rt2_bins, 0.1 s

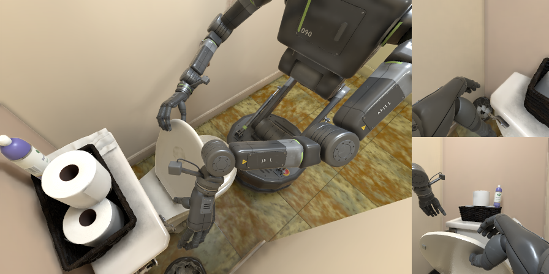R 526 -196 723, 51 64 -57, 81 -15 56, 49, tips 15 13 124, 21 77 126, 4 77 125, -12 78 122, -28 80 109. L 722 79 756, 42 -32 -85, -52 -85 7, 96, tips 15 12 123, 21 -106 124, 4 -106 125, -13 -107 122, -28 -104 102. Camera 748 189 1350, -37 -37 -85, -74 68 3

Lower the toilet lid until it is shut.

0 112 129 119 126 121 135 164 128 128 128 128 128 128 128 128 128 128 128 128 128 128 128 128 128 128 128 128 128 0 128 128 128 128 128 128 128 128 128 128 128 128 128 128 128
